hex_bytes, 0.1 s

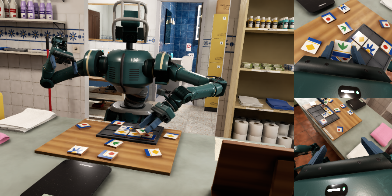R -413 163 1255, 39 62 -68, -69 -29 -66, 110. L 9 341 925, -73 61 -31, -36 5 93, 54. Base. Camera 413, 1 23 97, 100 -5 0

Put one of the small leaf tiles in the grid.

8008008008008008000007C684C7C674A80689C90A800800800
